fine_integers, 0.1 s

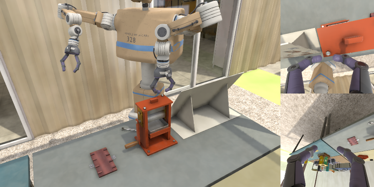R 400 -334 337, 53 7 -85, -24 97 -7, 54, tips 0 -35 146, 0 35 146. L 348 248 275, 0 0 -100, 71 -70 0, 26, tips 0 22 131, 0 -21 131. Base. Camera 1208 592 788, -76 -42 -49, -46 89 -5
40046,-33365,33710,-3409,25548,38,5364,0,-3542,14571,0,3481,14610,34792,24838,27477,28963,12169,-34,2564,0,2166,13051,0,-2058,13087,0,0,0

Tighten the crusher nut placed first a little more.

40032,-33375,33725,-3404,25544,54,5424,0,-3520,14567,0,3581,14614,33329,24897,31070,28983,12160,-46,4497,0,3110,13140,0,-3053,13077,5,-2,-4
